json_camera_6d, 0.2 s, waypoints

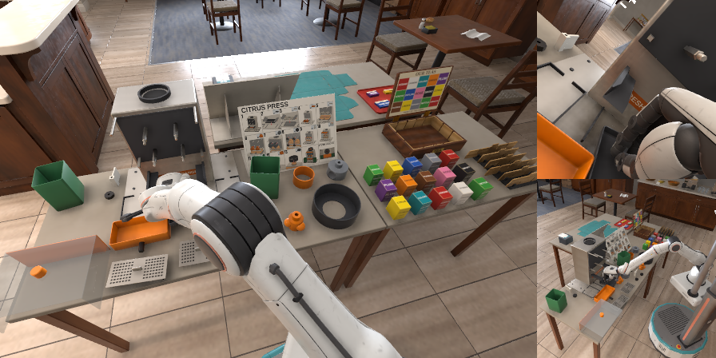R -341 86 964, 3 49 87, -28 -83 48, 0, tips 21 62 174, 34 73 178, 8 74 177, -14 59 85, -31 57 77. Base. Camera 826, 0 -67 -74
{"arm": {"position": [-0.341, 0.086, 0.964], "rotation": [-0.959, 0.260, -0.116, -0.283, -0.831, 0.479], "gripper": 0.000, "thumb": [0.021, 0.062, 0.174], "index": [0.034, 0.073, 0.178], "middle": [0.008, 0.074, 0.177], "ring": [-0.014, 0.059, 0.085], "little": [-0.031, 0.057, 0.077]}, "base": [0.000, 0.000, 0.000]}

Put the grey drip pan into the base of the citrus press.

{"arm": {"position": [-0.337, 0.079, 0.940], "rotation": [-0.958, 0.263, -0.114, -0.284, -0.828, 0.483], "gripper": 0.000, "thumb": [0.023, 0.057, 0.174], "index": [0.035, 0.080, 0.178], "middle": [0.008, 0.080, 0.177], "ring": [-0.014, 0.058, 0.090], "little": [-0.030, 0.056, 0.080]}, "base": [0.000, 0.000, 0.000]}
